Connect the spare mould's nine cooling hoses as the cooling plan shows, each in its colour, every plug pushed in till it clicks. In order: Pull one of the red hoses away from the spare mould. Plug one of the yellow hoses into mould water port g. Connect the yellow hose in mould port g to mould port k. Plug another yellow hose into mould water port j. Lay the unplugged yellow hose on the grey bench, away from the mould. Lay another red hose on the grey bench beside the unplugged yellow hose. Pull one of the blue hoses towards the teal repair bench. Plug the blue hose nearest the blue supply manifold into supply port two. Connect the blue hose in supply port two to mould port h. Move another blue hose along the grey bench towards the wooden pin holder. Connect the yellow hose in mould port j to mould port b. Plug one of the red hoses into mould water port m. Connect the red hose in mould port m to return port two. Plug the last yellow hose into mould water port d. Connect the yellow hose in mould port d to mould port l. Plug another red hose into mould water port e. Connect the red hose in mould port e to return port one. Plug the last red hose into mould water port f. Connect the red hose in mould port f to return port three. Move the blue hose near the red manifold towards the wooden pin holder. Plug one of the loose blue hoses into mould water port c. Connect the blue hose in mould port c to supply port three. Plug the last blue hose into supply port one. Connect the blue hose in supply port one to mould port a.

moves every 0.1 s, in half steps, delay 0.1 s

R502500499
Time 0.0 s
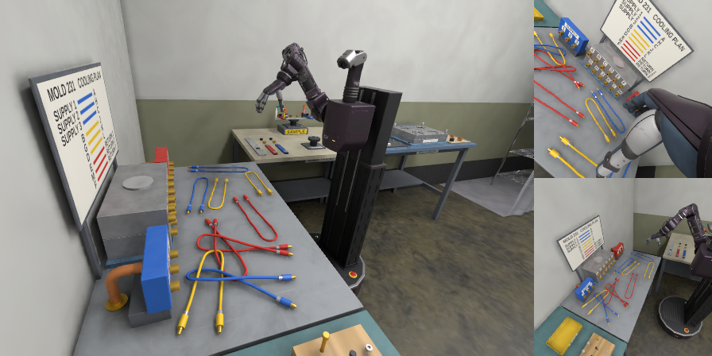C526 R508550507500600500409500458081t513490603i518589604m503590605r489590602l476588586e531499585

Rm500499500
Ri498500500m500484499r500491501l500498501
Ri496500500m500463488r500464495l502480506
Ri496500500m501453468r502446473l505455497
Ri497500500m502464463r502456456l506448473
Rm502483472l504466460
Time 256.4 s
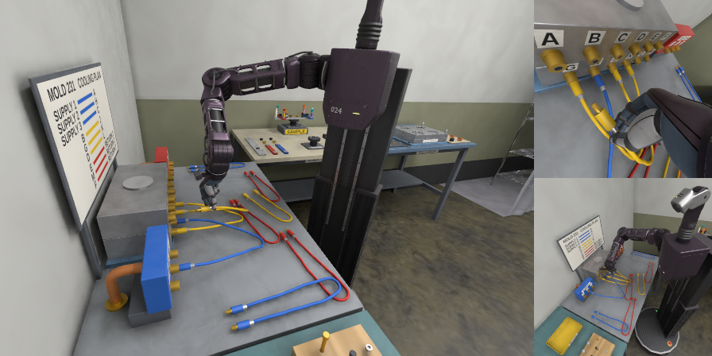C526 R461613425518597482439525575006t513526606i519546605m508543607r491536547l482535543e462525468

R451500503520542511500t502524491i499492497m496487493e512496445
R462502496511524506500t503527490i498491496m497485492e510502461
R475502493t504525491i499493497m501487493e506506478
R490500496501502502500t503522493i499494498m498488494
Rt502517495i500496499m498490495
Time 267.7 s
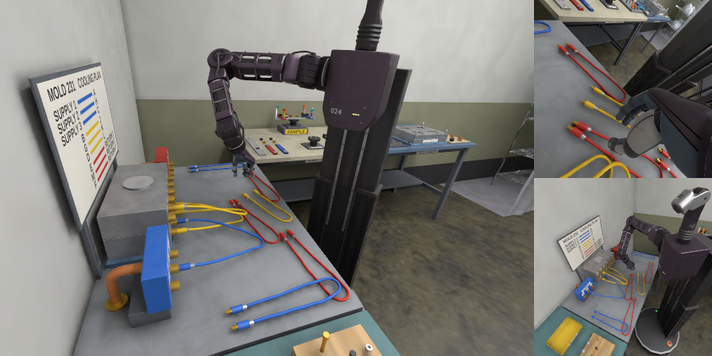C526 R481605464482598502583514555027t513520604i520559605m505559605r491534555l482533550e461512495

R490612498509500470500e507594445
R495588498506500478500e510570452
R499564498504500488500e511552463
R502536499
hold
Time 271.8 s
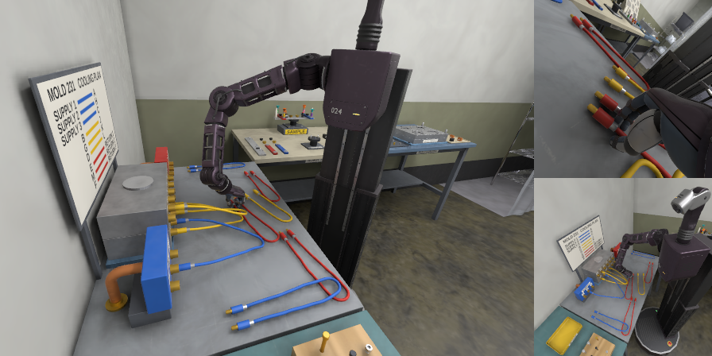C526 R476640468502600509581493558013t511524604i520550605m505548605r491534555l482533550e465540478

Rt501505500i500495500m500495500
Rt501506500i500495500m500495500
Rt501507500i500498500m500494500
Rt501508499i499500499m500494499
Rt501510498i499495499m499495498
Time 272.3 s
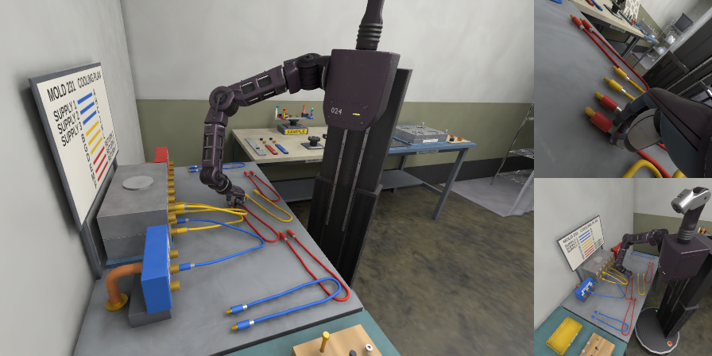C526 R477640468502600509581493558007t512525606i521545606m506543607r491534555l482533550e465540479

Rt502520494i498490497m498491495r500500498l500500499
Rt503528489i497486495m498487492l501500498
Rt504530487i496486494m498485491r500500498
R503504501r500500498l501501498
R502502504500500500500t504531487r500500498l501500498
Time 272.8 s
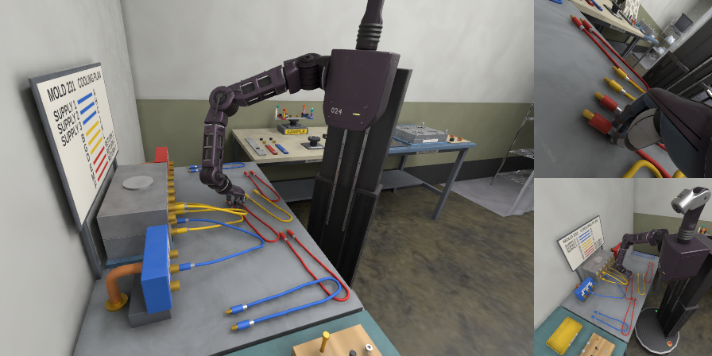C526 R476640468502600509581493558004t511526606i522542605m504543607r491534553l482533548e465540479

R494498516499498503500r500500498
R483494531496494506500m498484491r500500498l500500498
R472488548492492508500r500500498l500500498
R464484560491492510500t503524491i495491496m498487493r500500498e496474562
R457482563492488512500t502519495i496494498m499490496r500501498l500500498
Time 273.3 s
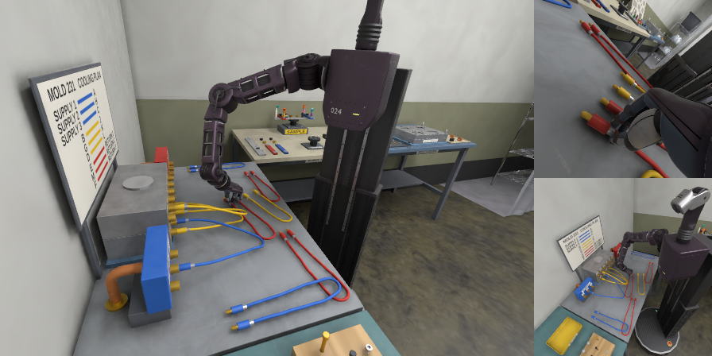C526 R473638474498600506579498561004t512526606i522541605m505543607r492534551l482533545e464537484

R453480563491484510500r500501498
R441476557489472509500i497493497m499490495l500501499
R433474547487460505500i497493497r500501498
R429474527490448502500
R431476507495440498500t501523492i496491496m497489494l500501499
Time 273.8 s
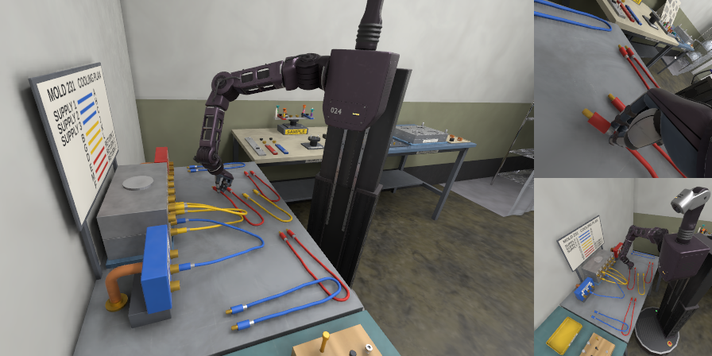C526 R458633489491599494564510576005t513525606i521542606m508542607r492535548l482534543e464529499

R438478491496438495500t501521494i497491497m497490495r500501499
R444482486496438495500t502524492i497490496m498489494
R451486486495438498500t503526491i497489496m500488493
R457490485494438500500t502524492i497491496m499489494
R463494483491438499500t502526491i496491496m499488493
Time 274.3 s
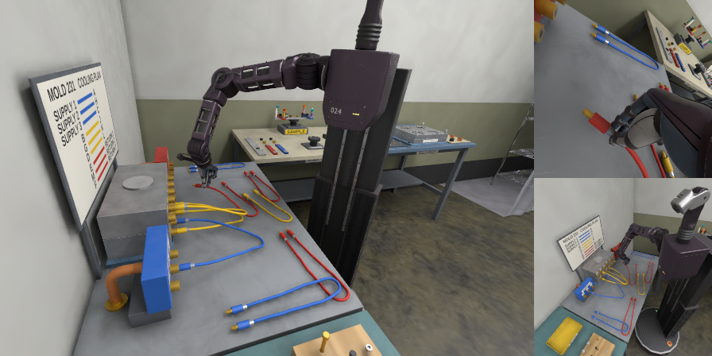C526 R442628489500599486515514598004t512525606i521541605m505542607r492536547l482535543e464526500

R467500483491440499500t501521494i497494498m498491495r500500501l500500501
R464506480493446499500t501518495i498495498m500492496r500499502l500500502
R461510479496458500500i498495498r500499503l501499503
R468512481496476502500m500493496r500499503
R479510487498492501500l501499502
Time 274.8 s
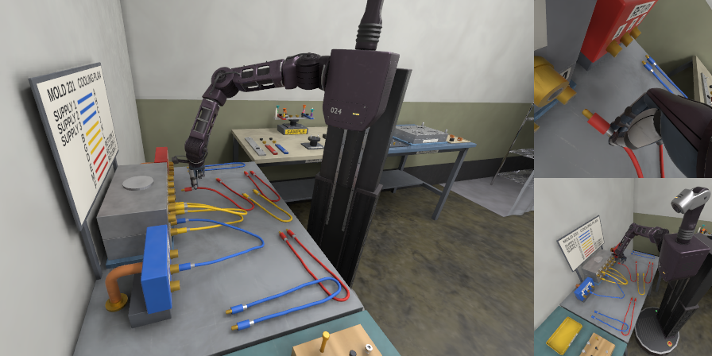C526 R432629484510598482466520592004t513524607i521540605m507541607r492535549l482534544e464527499

R491506495r500499502
R499502498l500500501
hold
hold
R502494504r500501499
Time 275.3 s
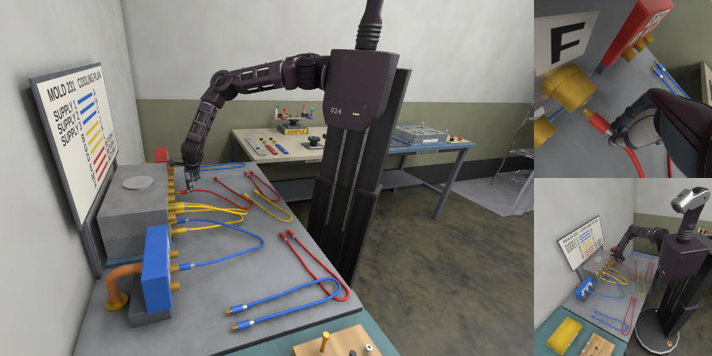C526 R428631482510598481463521590004t513524607i521540605m506541607r492534552l482534547e464529496

R500490506l500500499
R499488507
R498490505
R500492504r500500499
R503496501
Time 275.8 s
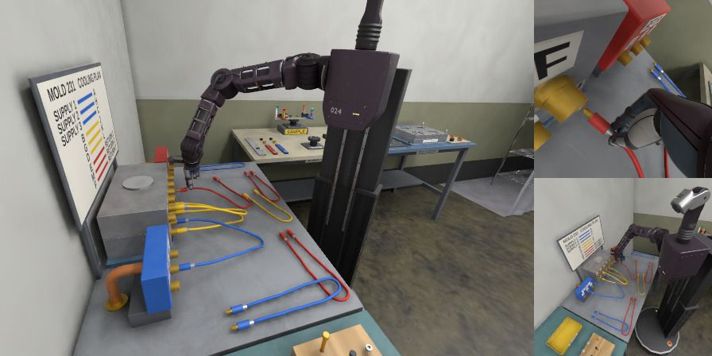C526 R428629484510598481463521590004t513524607i521540605m506541607r492535551l482534546e464527498

hold
hold
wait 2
R499498498
R498500496
R497500497
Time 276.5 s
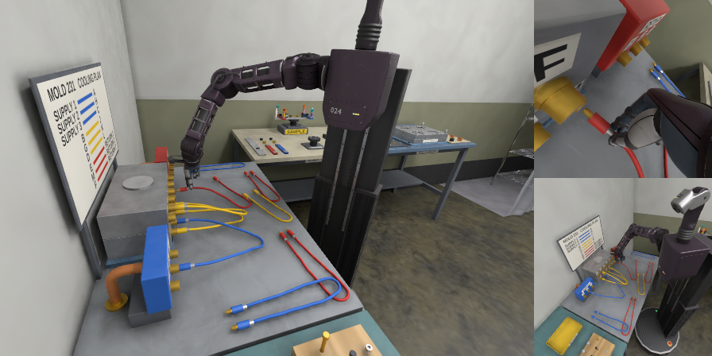C526 R428628484510598481463521590004t513524607i521540605m506541607r492535550l482533546e464527498

R495498498
R492498497
R494498496
R497498497
hold
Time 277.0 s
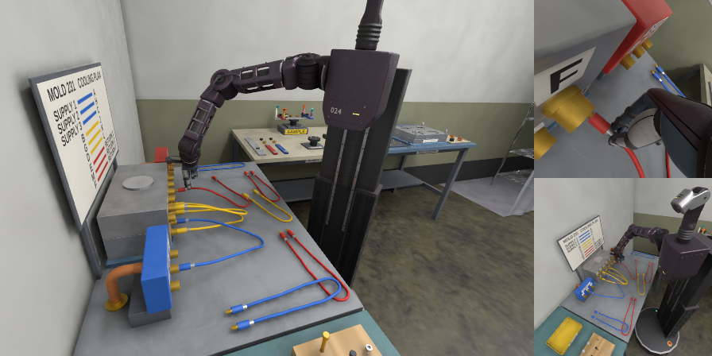C526 R426629483510598481463521590004t512524607i521540605m506541607r492535550l482533546e464528497

hold
R495504493495504509500r500500501
R492506490492506516500
R489504489495504513500l500500501
R488502492499502507500
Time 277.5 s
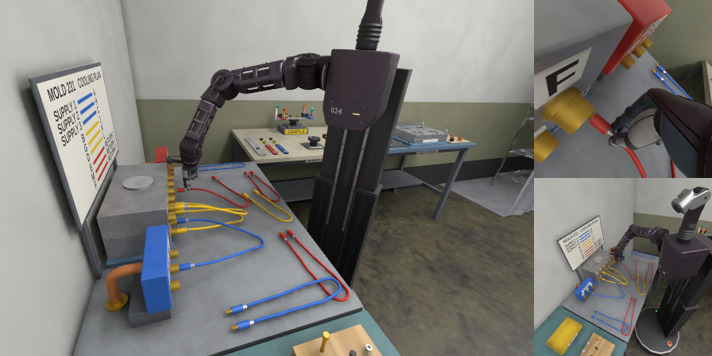C526 R425629483504598478464522591004t512524607i520540605m506540607r492535550l482533546e464528497

Rr500499501
hold
hold
R495498493t503517496i499498499m499496498l501500501
R498498496500500500500t502509497i501506501m499505499r500500502l500500501
R501498497t502500498i501515502m500515499r500500503l501499502
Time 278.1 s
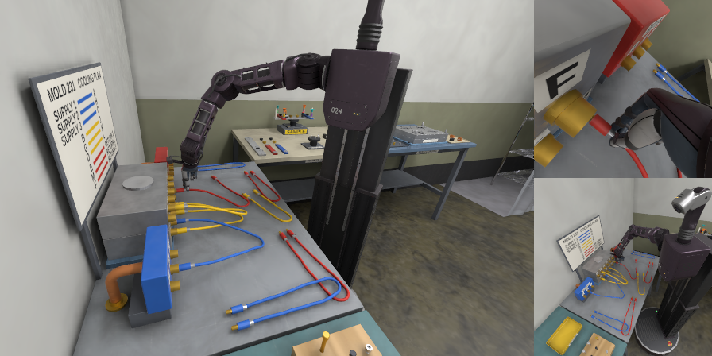C526 R424630482502598478464521591004t511523606i520539604m506540606r492534552l482533547e464529497

R502500499t502497498i501516501m500518499l500499502
R502498499t502493499i500518499m500514500l500499502
Rt502494499i499510499r500500501
Rt501497500l500500501
Rt501500500
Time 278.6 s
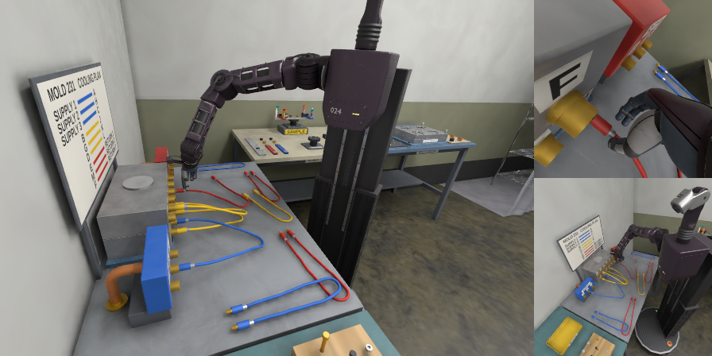C526 R424630482502598478464521591027t513519604i520559605m506558605r492534555l482532549e464528497

R504498498t500501500
Rt500501500
Ri500499500
R504502494498500505500
R506508489495502509500
R506510484496502510500
R506508484496502510500
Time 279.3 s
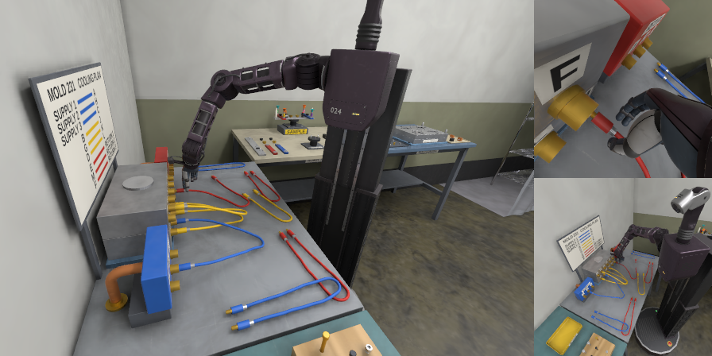C526 R425630481499597476464521591026t513520604i520558605m506558605r492534555l482532550e464529497

R507504491
hold
hold
R502498499501500502500t500504500i500495500m500495500
hold
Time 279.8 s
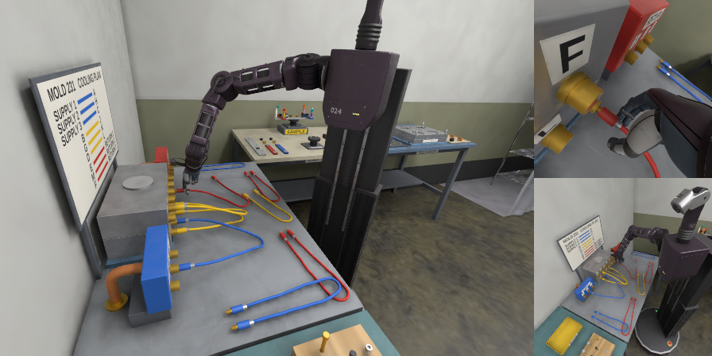C526 R425632479494597475463521591026t513520604i520558605m506558605r492534555l482532550e464529497

Rt500504500i500495500m500495500
R502500499t500504500i501500500m500495500
Ri500501500m500495500
Rt499503500i500501500m500495500
Rt499504500m500495500
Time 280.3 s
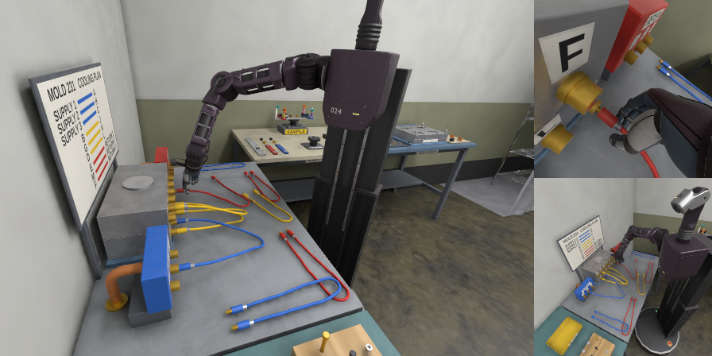C526 R425632479493597475463521591015t513526604i520555606m506551605r492534555l482532550e464530496

Rm500494500
Rt500504500m500494499
Rt500504500m499493499
Rt501504499i500497499m499496498
Rt501512496i499492498m499492496r500500499l500501499
